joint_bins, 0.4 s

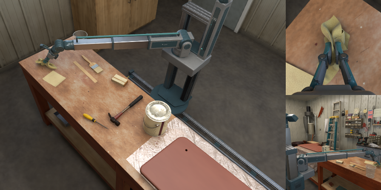R joints 34 91 268 268 -13 -55 -159, 963 -670 927, 39 -48 -78, -78 -63 0, 7. Torso joints 591. Base. Camera 1581 803 2383, -50 -37 -78, -68 72 9

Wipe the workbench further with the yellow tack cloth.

128 127 128 128 128 129 128 15 128 128 128 128
